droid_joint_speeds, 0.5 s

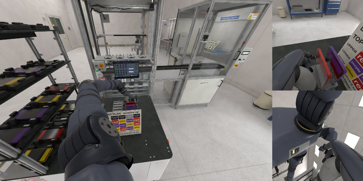R joints 27 82 -47 132 6 77 36, 227 -143 354, -14 98 -15, -59 4 80, 70, tips 15 -12 123, 15 101 125, 6 43 74, -10 40 66, -21 39 60. L joints 34 85 -62 56 149 -79 -59, 355 566 92, -33 -51 -80, -90 43 10, 72, tips 15 13 123, 15 -105 124, 7 -43 74, -10 -41 66, -21 -39 59. Torso joints 764. Base. Head 57 34. Camera 98 75 643, 45 69 -57, 84 -54 0

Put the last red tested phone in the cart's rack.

[0.00, 0.00, 0.00, 0.00, 0.00, 0.00, 0.00, 0.28, 0.000, 0.000, 0.000, 0.000, 0.000, 0.000, 0.000, 0.000, 0.000, 0.000, 0.000, 0.000, 0.000, 0.000, 0.000, -0.03, 0.01, -0.01, 0.03, 0.03, 0.03, -0.02, 0.48, 0.000, -0.037, 0.005, 0.001, 0.036, 0.004, 0.000, 0.000, 0.000, 0.000, 0.000, 0.000, 0.000, 0.000, 0.000, 0.000, 0.000, 0.000, 0.000, 0.00, 0.00]
